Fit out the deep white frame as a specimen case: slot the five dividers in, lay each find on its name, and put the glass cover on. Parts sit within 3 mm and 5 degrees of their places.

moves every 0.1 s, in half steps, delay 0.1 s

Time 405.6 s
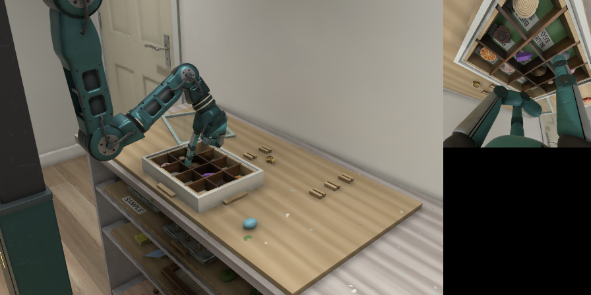C526 R492642535507595531421486559097t500529604i569540657m446531662e426612492

R475498527521530498500i505503497m493504498
R477496527523530499500t500500501i499500499m493504498
R477496527523530502500m493504498
R477498527523528502500t500501502i496498501m493504497
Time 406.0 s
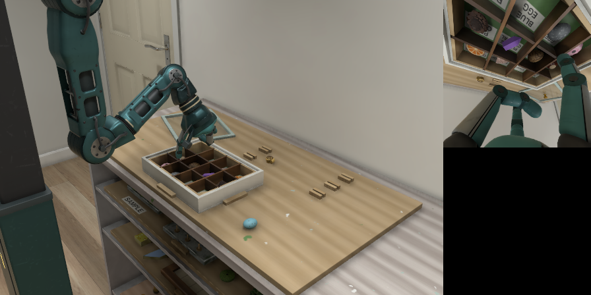C526 R487642541517589543436477573104t500529603i571541654m439535660e421612488

R477498527524528503500t500500501i495497501m493504497
R476498528523528506500t500499497i494497501m493504497
R476498528523528509500t500499497i495497501m494504496
R476498528524526510500t500499497i495497500m494504496
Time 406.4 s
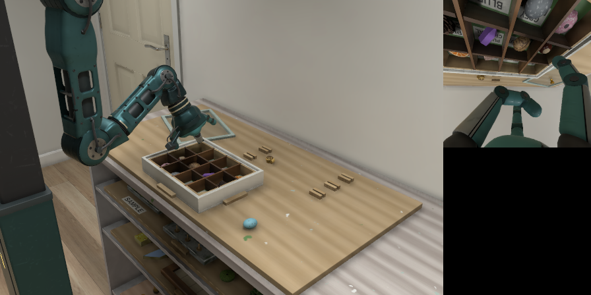C526 R481641547525581553453462580105t500528603i565538655m431540657e419612485

R476498528525526512500i495497500m495503497
R476498528523526513500i495497500m501500499
R473498528522526514500i494497500
R473500528521526517500t500500501i494497500m504498501
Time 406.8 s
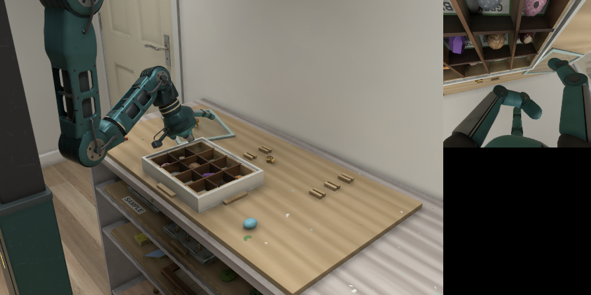C526 R476640554530573561474444579103t500528601i559534655m429541654e418612483

R473500528520524518500i494497499m505497501
R471498529520524518500i495497499m506497501
R471498529519524521500t500501501i495497499m505497501
R473500528517524522500t500501502i495497499m505497500
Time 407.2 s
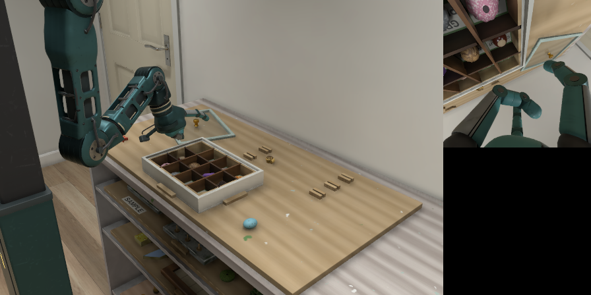C526 R470640560533568566497431572092t500528602i552530655m435538655e418612482

R471500529516524523500t500501502i495497498m505497500
R470500530516524523500i495497498m505497500
R470498530514524524500t500499498m506497500
R470498530512524525500t500499497m506497500
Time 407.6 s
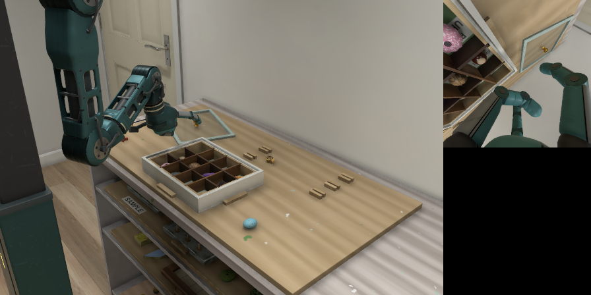C526 R463640567534565567523425562084t500529604i546526653m441534655e419612484

R469500529511524527500m506497499
R467500527508524526500m505497499
R469500529506524527500m505497499
R467500530506526527500m505497499
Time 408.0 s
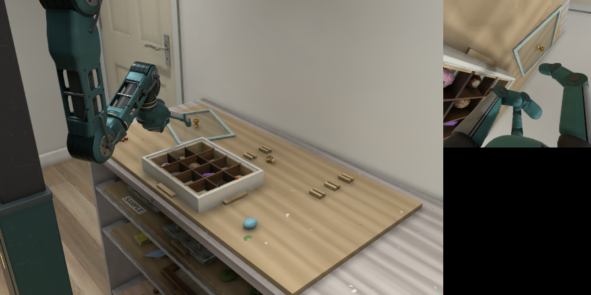C526 R456640573534567566548428549077t500528601i545526652m448530655e421612487

R465500531504526527500t500500501m505497498
R464500529502524528500m505497498
R464500529499524527500t500500501
R464502529498526526500t500501501
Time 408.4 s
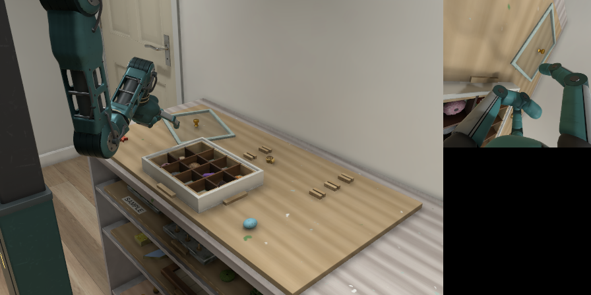C526 R449640580532573561570439536072t500528602i545526652m454526653e423612492

R462502530498528526500t500501502
R461500529495526525500
R461500529492526524500t500500502
R462502530491528523500t500500502
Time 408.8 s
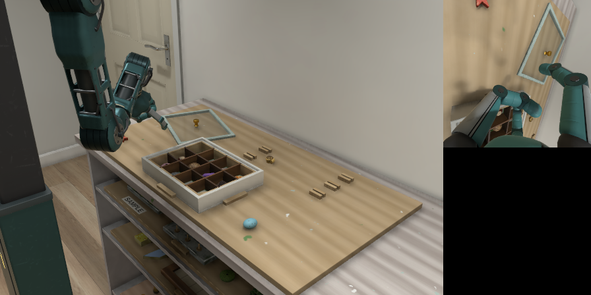C526 R440640586529580552587455521072t500529604i545526652m455526652e425611499

R462502530490528521500t500501503
R462500530490528521500
R464502529489530519500t500500501
R462502530488530518500
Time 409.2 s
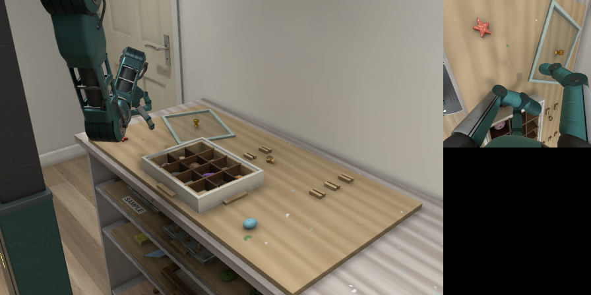C526 R432641592526588539595470504073t500530607i545526652m455526652e425610509

R461502529486530515500
R461502529486530515500
R462502530486532512500
R462502530485532510500
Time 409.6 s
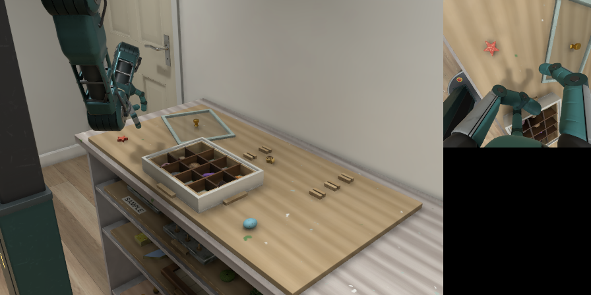C526 R423642599523595523597481484072t500529607i545526652m455526652e424607519

R462502530484532508500
R462504530484532508500
R464508529483530507500
R464516529481530503500
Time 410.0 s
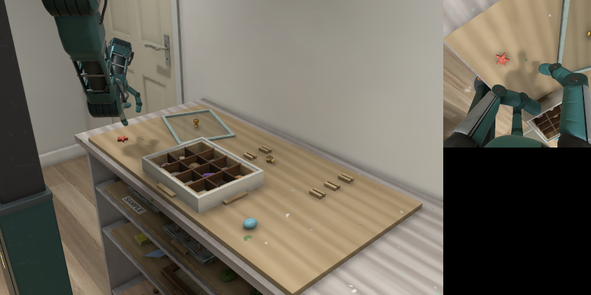C526 R415643605521598505591483463072t500529607i545526652m455526652e421601530

R471530525481526501500
R476540518486520500500
R487540509491512501500
R495532503
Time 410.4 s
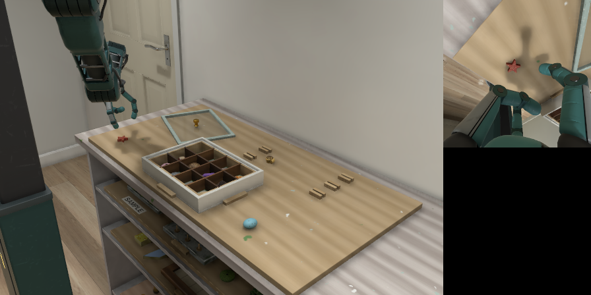C526 R409650609519597488583477449072t500529607i545526652m455526652e418595541

R500518500500500500500
hold
hold
hold
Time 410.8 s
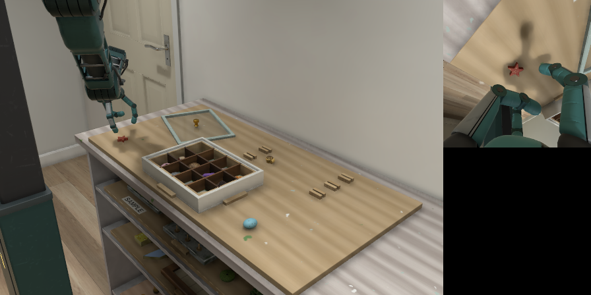C526 R408653609519597488583477449072t500529607i545526652m455526652e418593542

hold
hold
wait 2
R501510497t500500499
R501524497t500501500
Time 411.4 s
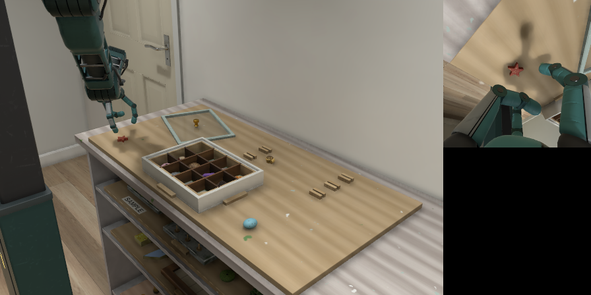C526 R408653609519597488583477449072t500529607i545526652m455526652e418594542

R501532497
R501532497503498501500t500500501
R499526498
R500518500
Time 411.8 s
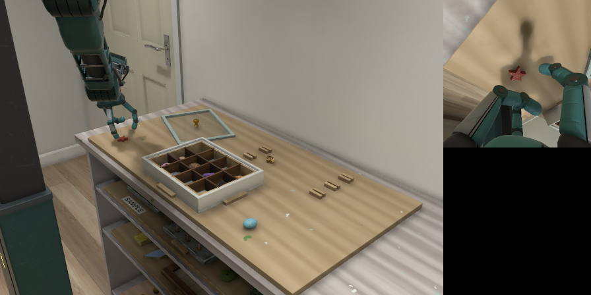C526 R408660609519597488583478449073t500530607i545526652m455526652e418594541

R500508500
hold
Rt500500499
Rt500500499
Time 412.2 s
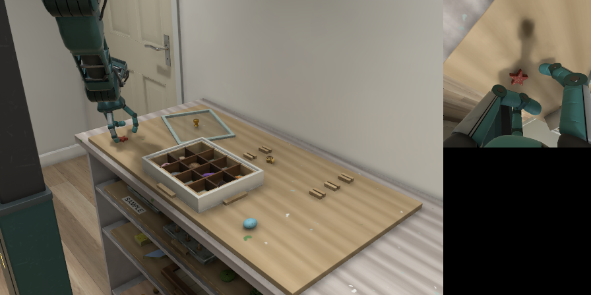C526 R408662609519598489583478449072t500530607i545526652m455526652e418594541

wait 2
Rt500507514i482490509m518490509
Rt500507525i471483509m529483509
Rt500502527
Rt500499514i481489501m519489501
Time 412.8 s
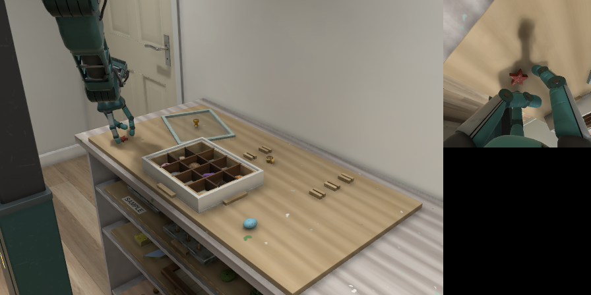C526 R408662609519598489583478449052t500536627i529517662m471517662e418594541

Rt500497506i489494499m511494499
Rt500501500i496498500m504498500
hold
hold
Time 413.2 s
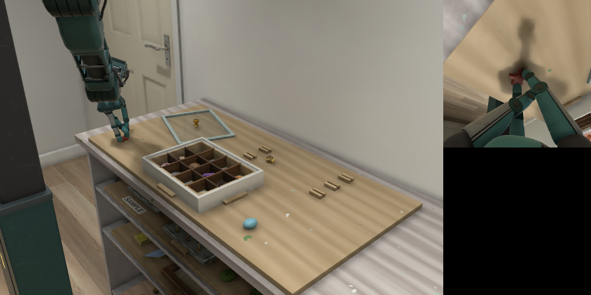C526 R408662609519598489583478449033t500534636i517510662m483510662e418594541

hold
hold
Ri499499500
Rt500499501i497498499
hold
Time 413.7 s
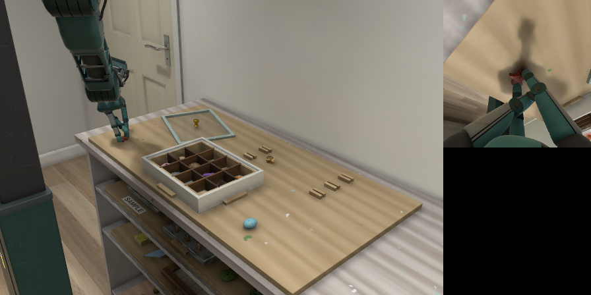C526 R408662609519598489583478449033t500535635i517510663m483510662e418594541

hold
Ri498499499
hold
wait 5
R500498500
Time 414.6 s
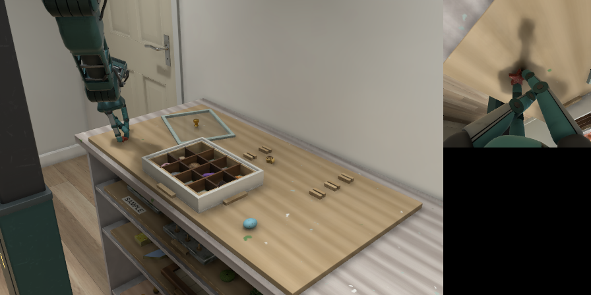C526 R408662609519598489583478449033t500534636i517510662m483510662e418594541

R500496500
R500494500
R500492500
R500488500
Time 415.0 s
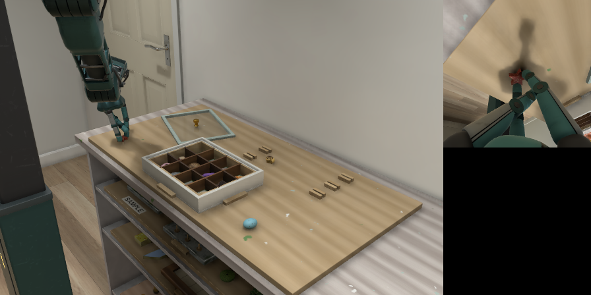C526 R408661609519598489583478449033t500534636i517510662m483510662e418594541

R500482500
R500468500
R503456498499502498500
R513436491499506498500
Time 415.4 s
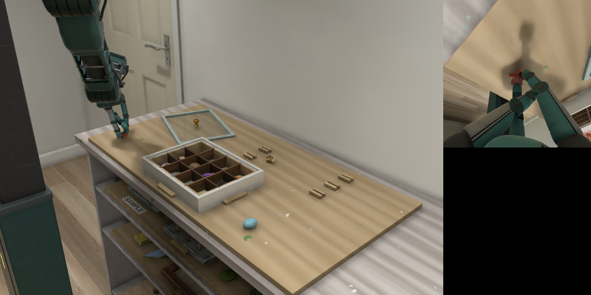C526 R408657609519598489583478449032t500534636i517510662m483510662e418595540

R529426483500512500500
R557448466498522501500
R581480452498532501500
R589498447500536500500
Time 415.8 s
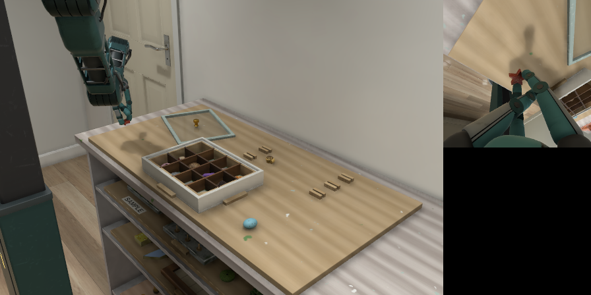C526 R415643605518598487578478442032t500534636i517510662m483510662e421597537

R591502446499536498500
R589502447497534499500
R588502448499534498500
R588502448499536498500
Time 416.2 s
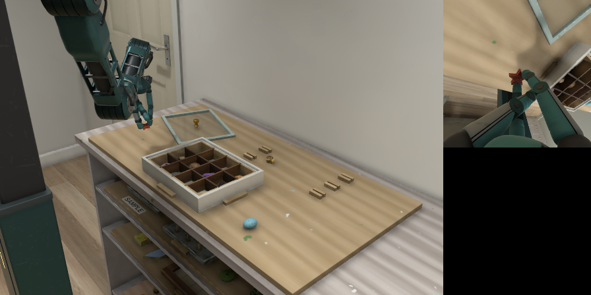C526 R435643593513598483560478423032t500534636i517510662m483510662e428603527

R589502447500536500500
R589502447500534500500
R589502447499534498500
R589502447499536498500
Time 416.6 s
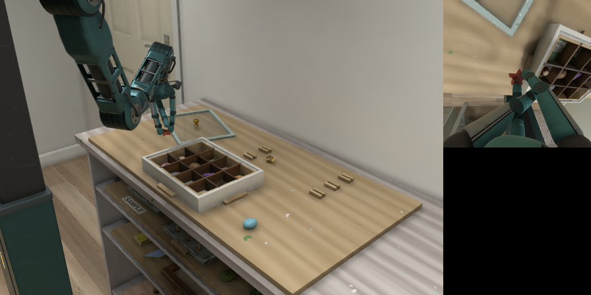C526 R454644581508598480537479410032t500534636i517510662m483510662e434606519

R588502448499536498500
R588502448499534498500
R587502446499534498500
R582502450500532500500
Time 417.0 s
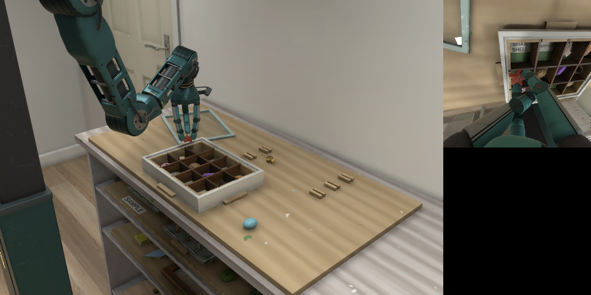C526 R474644569502598478511478403032t500534636i517510662m483510662e439607513

R575500457500528500500
R554500469499520498500
R531500481499512498500
R514500493499506498500
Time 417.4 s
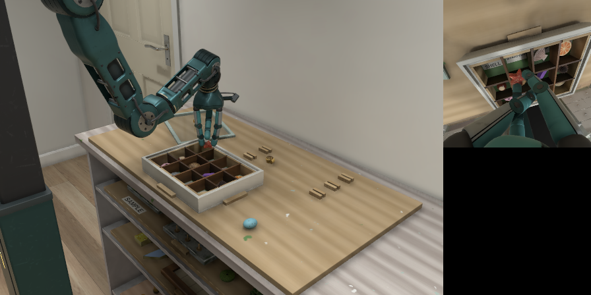C526 R489644559497598478491478403032t500534636i517510662m483510662e445606511

hold
hold
hold
hold
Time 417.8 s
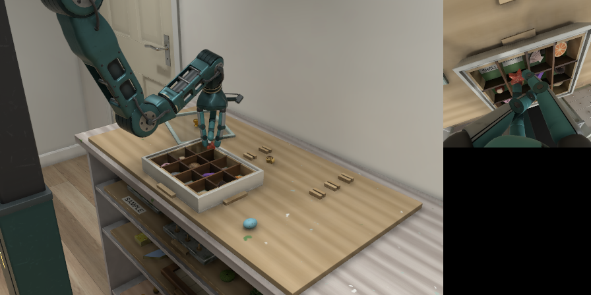C526 R491644558497597478488478403032t500534636i517510662m483510662e445606511

R499512498t500499501
R497528499
R497546499
R500558500t500499501
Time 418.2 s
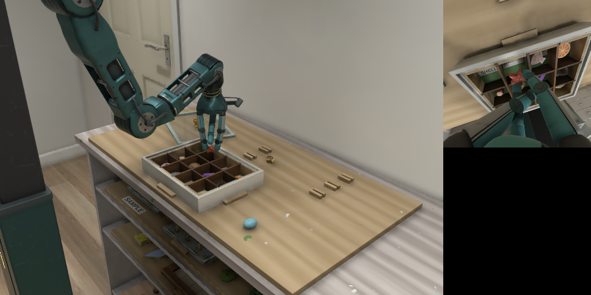C526 R491649558497597478488478403032t500533637i517510662m483510662e444606510

R500552500
R500538500t500499501
R500526500
R500516500
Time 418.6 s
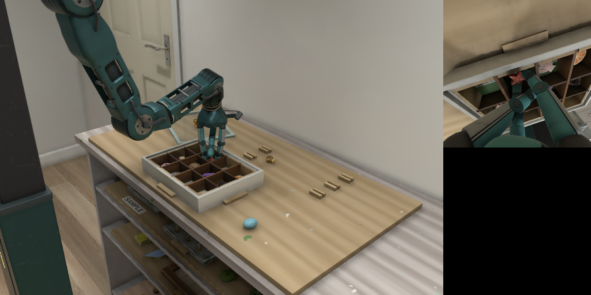C526 R491659558497597478488477403031t500532638i517510662m483510662e443607509

R500508500
hold
hold
hold
hold
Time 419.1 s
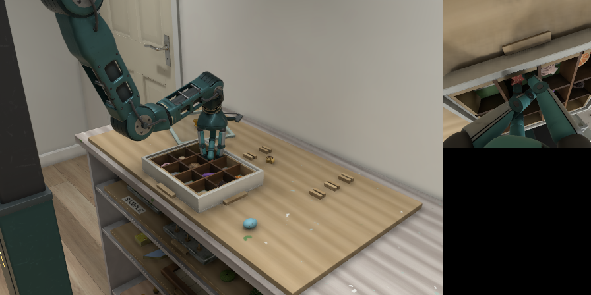C526 R491660558497597478488478403031t500532638i517510662m483510662e443607509

Rt500499501i505503501m495503501
Ri507504501m493504501
hold
Rt500499501i507504501m493504501
hold
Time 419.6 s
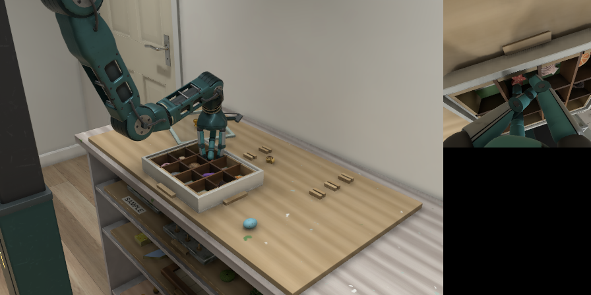C526 R491660558497597478488478403035t500531639i519511662m480512663e443607509

Rt500499501
Rt500499501i507504501m493504501
hold
Rt500499501m493504501
Rt500499501
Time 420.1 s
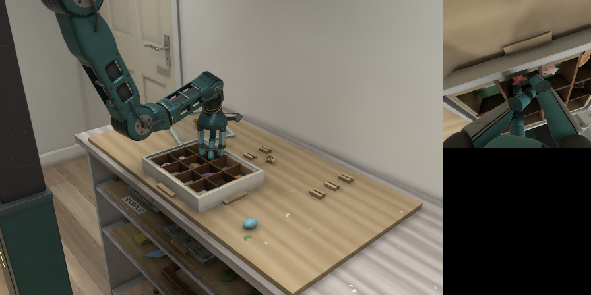C526 R491660559498597478488478403036t500530640i520512662m477513663e443607509

hold
Rt500499501
Ri505503501m495503501
R501496497t500499501
R499492498
R499484498t500499501i505503501
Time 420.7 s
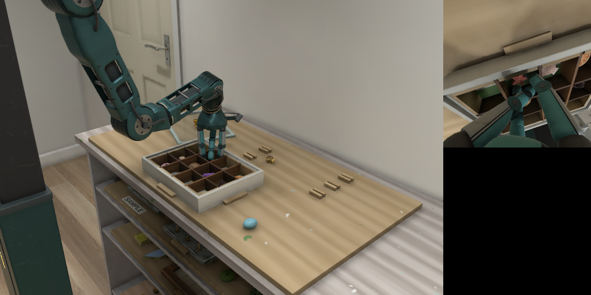C526 R491660559498597478488478403036t500528641i521512662m477513663e443607509

R501480497i505503501
R501476497t500499501i505503501m495503501
R499472498i505503501
R499470498t500499501
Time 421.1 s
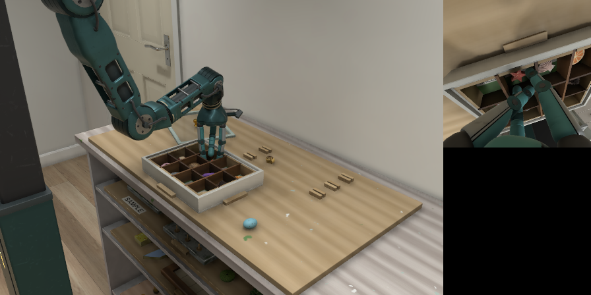C526 R491656559498598478488478403037t500527642i523513663m477514663e443607509

R499472498i505503501m495503501
R501484497t500499501i505503501m495503500
R500494500m498501500
Rt500499501i502501500m498501500
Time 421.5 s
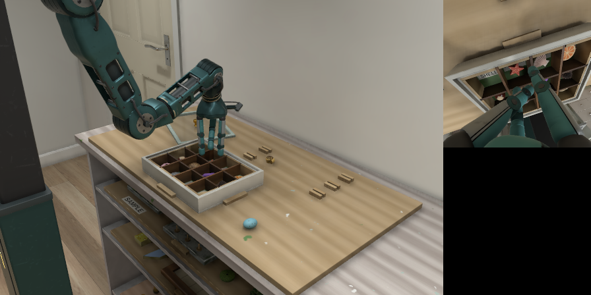C526 R491651558498598478488478403044t500526643i529517664m473516664e444607510

Ri502501500m498501500
R500498500t500495502i507504500m491505500
R500486500i507504500
R500474500t500495501i507504499m491505500
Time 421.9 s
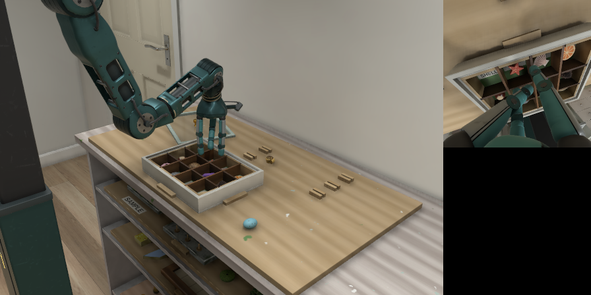C526 R491651559497597478488478403048t500524644i532518664m469518664e444606510

R500472500t500494500i507504499m491505499
R500478500t500494500i508505499m491505499
R500488500t500494500i512507499m491505499
R500496500t500499497i513507498m489507498
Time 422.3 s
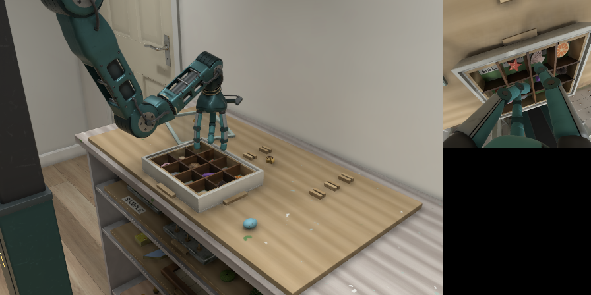C526 R491645559498598478488478403058t500517644i540523663m458524663e445606511

Rt500503495i512507498m489506498
Rt500505493i511506497m490506497
Rt500505493i511506497m489506497
Rt500504493i511506496m489507496
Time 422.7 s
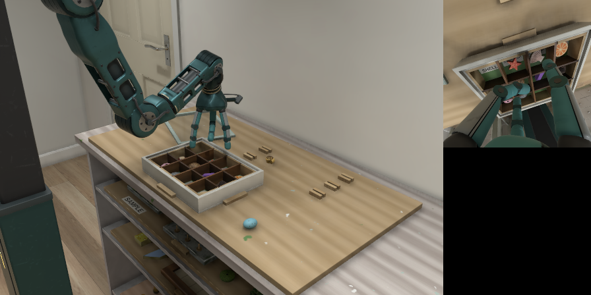C526 R491645559498597478488478403079t500518640i554531661m446531661e445606511

Rt500504493i512507496m487507495
Rt500503493i512507495m488507495
Rt500503493i506504496m494504496
Rt500503493i505503497m499501498
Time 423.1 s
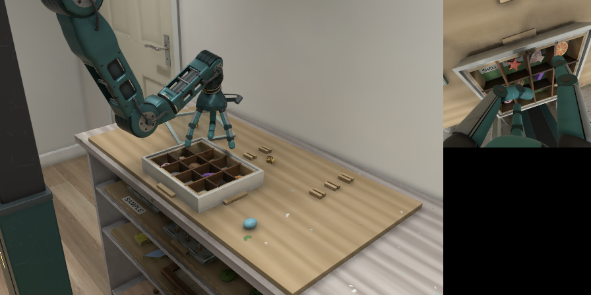C526 R491645559497597478488478403103t500524630i568539657m433539656e445606511

Rt500503492i500500499
Rt500503492i497498500m505497501
Rt500502493m506497501
Ri495497501m506497501
